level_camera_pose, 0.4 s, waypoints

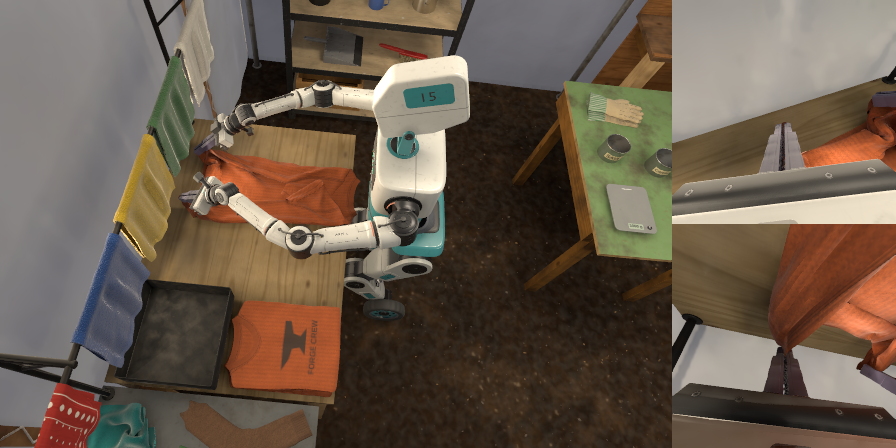R -446 1423 1026, -76 63 -17, 18 -4 -98, 3. L -467 1422 816, -72 63 29, 33 -5 94, 4. Base. Camera 2304, 5 89 45, 100 -6 0
R389856506424563483518496402003 L383856454428563529533495594004 B500500500

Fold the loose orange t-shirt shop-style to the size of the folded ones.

R387861502424563484518496402001 L382861459427562528533496594006
